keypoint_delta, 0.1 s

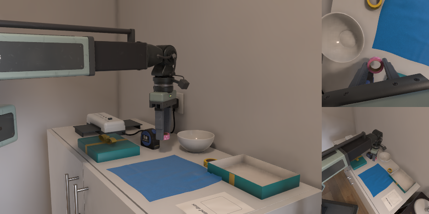R 9 264 991, 0 100 0, -43 0 -90, 43. Camera 330, 0 17 99, 100 0 0

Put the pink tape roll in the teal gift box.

R500475500498499495502499505
